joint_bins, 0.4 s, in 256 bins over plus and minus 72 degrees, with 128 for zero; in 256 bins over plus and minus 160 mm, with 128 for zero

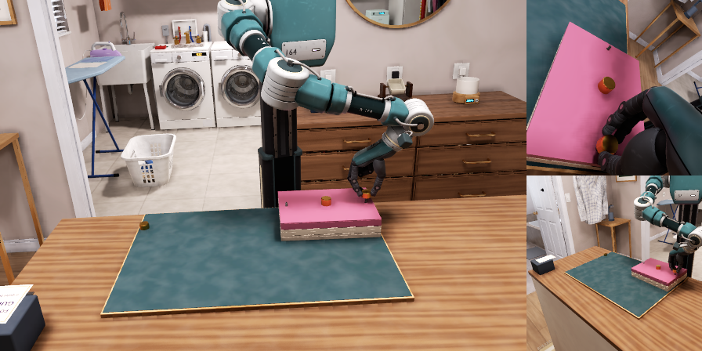R joints 69 -3 -100 69 85 -110 -160, 425 69 979, 0 0 -100, -55 -84 1, 16, tips 15 29 124, 24 61 126, 6 60 125, -10 43 56, -22 42 51. Torso joints 884. Base. Camera 1405 -462 1495, -89 24 -39, 27 96 -4

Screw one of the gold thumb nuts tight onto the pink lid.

127 127 127 126 127 129 127 4 128 128 128 128 128 128 128 128 128 128 128 128 128 128 128 128 128 128 128
